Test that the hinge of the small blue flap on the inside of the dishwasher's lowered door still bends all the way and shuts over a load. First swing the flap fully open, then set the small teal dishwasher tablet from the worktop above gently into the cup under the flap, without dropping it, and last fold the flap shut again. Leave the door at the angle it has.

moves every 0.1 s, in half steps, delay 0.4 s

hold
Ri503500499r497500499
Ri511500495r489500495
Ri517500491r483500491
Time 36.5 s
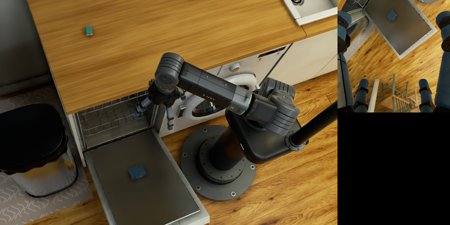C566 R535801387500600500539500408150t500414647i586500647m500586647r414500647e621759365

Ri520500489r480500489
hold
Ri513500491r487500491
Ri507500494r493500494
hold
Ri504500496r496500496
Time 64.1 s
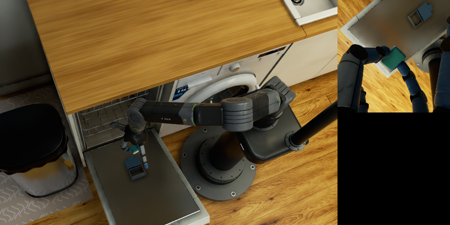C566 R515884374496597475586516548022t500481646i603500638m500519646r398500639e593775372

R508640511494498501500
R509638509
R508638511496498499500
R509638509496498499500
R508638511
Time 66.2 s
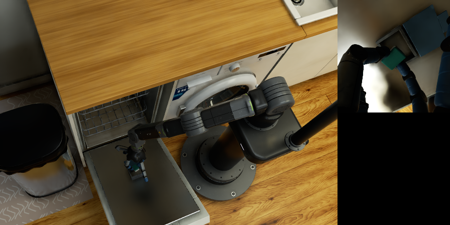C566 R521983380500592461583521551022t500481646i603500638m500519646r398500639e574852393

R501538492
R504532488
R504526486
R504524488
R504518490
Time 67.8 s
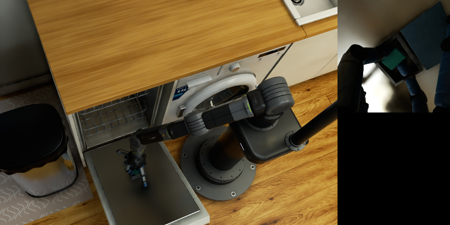C566 R522994377499591459587521545022t500481646i603500638m500519646r398500639e581866399

R500500500i498500501
R500498502t500498500i498500502m500503500r499500499
R499492504
R496484510t500498500
R496474514500504500500t500496500i504500497m500504500r494500496
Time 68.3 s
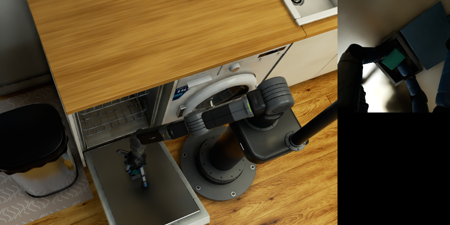C566 R522994377499591459587521545023t500480646i603500638m500520646r399500640e581866399

R501468520500514500500t500491500i509500493m500508500r491500493
R506464523500522502500t500486500m500513500r493500495
R514464527499528504500t500487501i509500493m500513501r490500492
R516466525501528504500i506500495e468422499
R515474521502524502500m500505500r492500494
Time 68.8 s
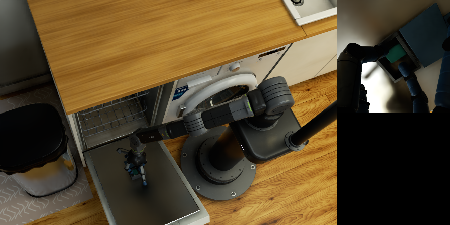C566 R522992379499591459587521545029t500478646i602500640m500523646r401500641e579862397

R512482512502516500500t500499500i502500498
R507492507r496500497
R504496503500504500500r496500496
Ri503500497
Rr497500497
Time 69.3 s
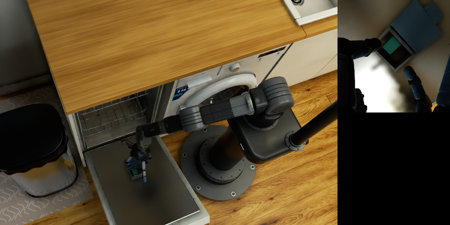C566 R524984384489591460593524528058t500463647i613500631m500537647r392500635e572846395

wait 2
R499502504500504500500
R500506510500512502500
R501512518501524504500
R502516527501534506500
R503520531501542506500
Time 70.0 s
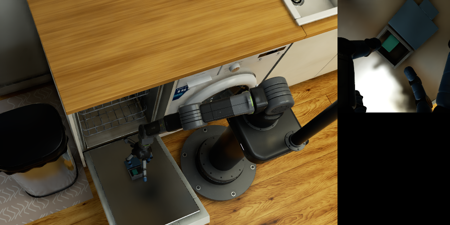C566 R525983385487591461594524524059t500462647i612500631m500538646r389500632e571844396

R502522535501544506500
R504522535501546506500
R504522537501546506500
R504522537503548507500
R502522537503548507500
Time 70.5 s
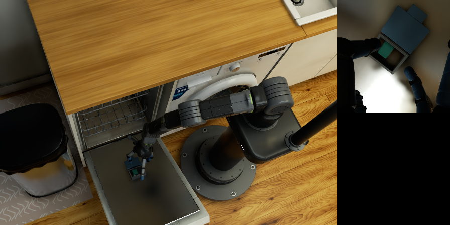C566 R524986389477591465596526507059t500462647i612500631m500538646r389500632e570844399

R502522535503548507500
R502522535501548508500
R501522533501546508500
R501524531503544507500
R499528520503534505500
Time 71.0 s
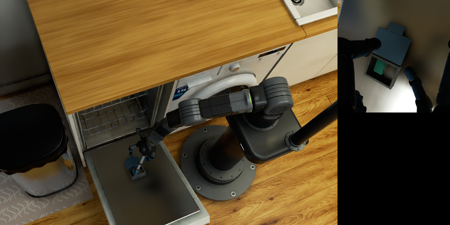C566 R525991397463590476591531474059t500462647i612500631m500538646r389500632e571846401

R499534508501524504500
R494536497
R490536486500506502500
R479524482
R470514483
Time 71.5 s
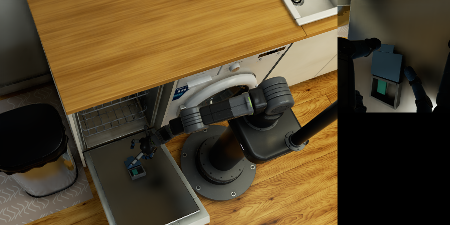C566 R525996404453588491576535446059t500462647i612500631m500538646r389500632e574852395

R465498490
R468486499
R476466508
R484450512
R491438509
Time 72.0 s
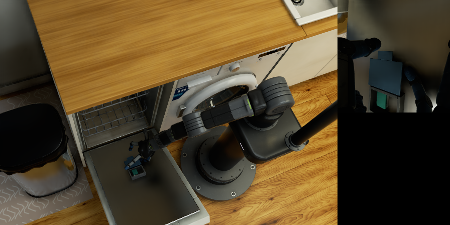C566 R522999402452587494573536442059t500462647i612500631m500538646r389500632e578860395

R496436497m499499500e474430486
R503438482e479432476
R509444469m498498500e487438466
R515454458e497450455
R518466450e504462450
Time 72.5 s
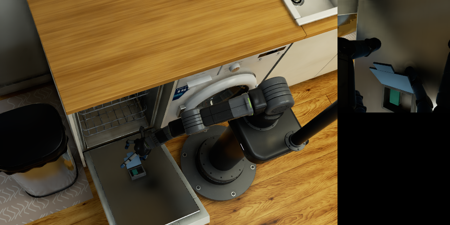C566 R517995403452587494573536442060t500462647i612500631m501539646r389500632e575853395

R519480442e513478447
R520494440m501501500e517490448
R519508442e520506453
R518516450e521516461
R514520464r496500496e519518473
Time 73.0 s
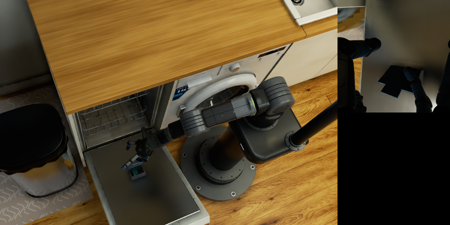C566 R519983396452587494573536442058t500462647i612500631m499537646r389500632e572841388

R510516475e513516482
hold
R503504494
hold
hold
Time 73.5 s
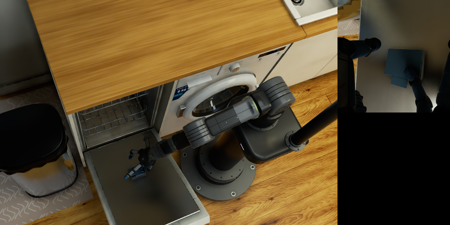C566 R523984385452587494573536442059t500462647i612500631m500538646r389500632e576842378

hold
R502486502t500494500m500506500
R505466505t500489500m500514500
R511430510t500484500m500517500
R518402515
R521380520m500507500e487374494
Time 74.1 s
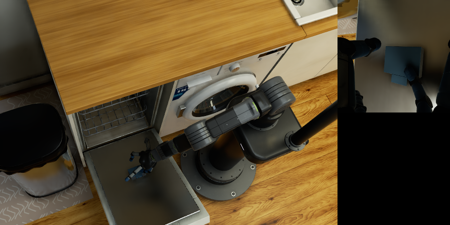C566 R524986383452587494573536442059t500462647i612500631m500538646r389500632e577843377

R525372522e494366501
R525370522e501366508
R523376520e509374509
R518402515e511400510
R513430510e511430510
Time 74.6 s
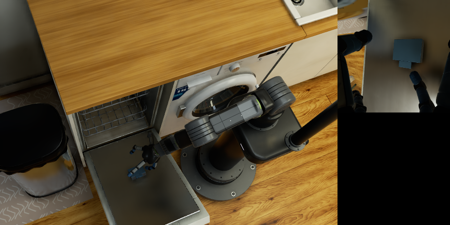C566 R527967386451587494572536442092t500446647i612500631m500554646r389500632e575827375

R507462507e507460507
Re503482505
hold
hold
hold
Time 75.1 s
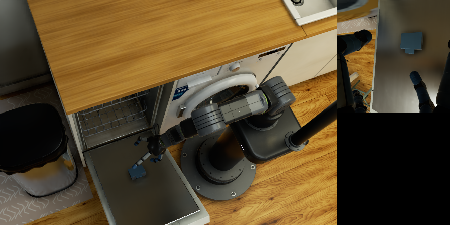C566 R531945390452587494573536442093t500446647i612500631m500555647r389500632e576803376

hold
hold
hold
hold
hold
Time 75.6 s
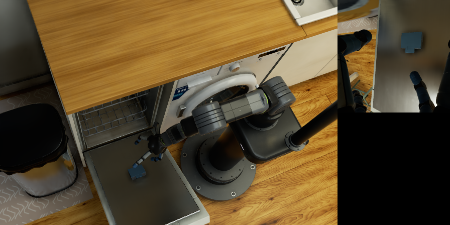C566 R531944390452587494573536442093t500446647i612500631m500555647r389500632e577801377

hold
hold
hold
hold
hold
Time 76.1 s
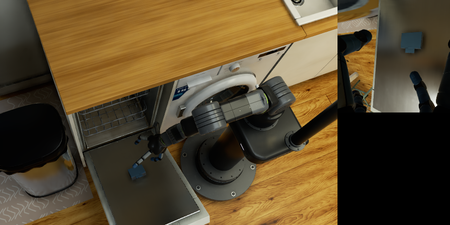C566 R531944390452587494573536442093t500446647i612500631m500555647r389500632e577801377

done
